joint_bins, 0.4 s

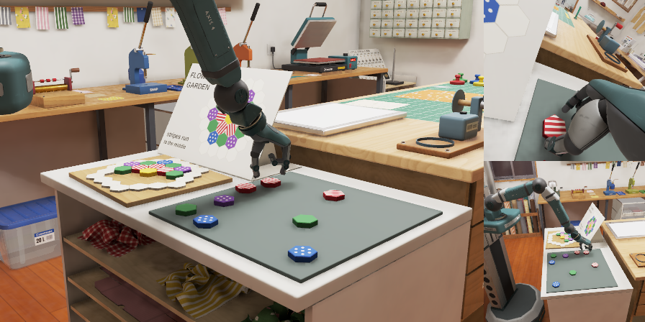R joints -13 67 89 -15 20, 671 170 44, 2 22 -98, 100 -5 0, 33, tips 16 13 125, 15 80 125, 7 43 74. Torso joints 748. Base. Camera 137 -961 399, 36 90 -25, 92 -38 -1

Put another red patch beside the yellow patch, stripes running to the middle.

128 138 120 127 128 88 128 128 128 128 128 128 128 128 128 128 128 128 128
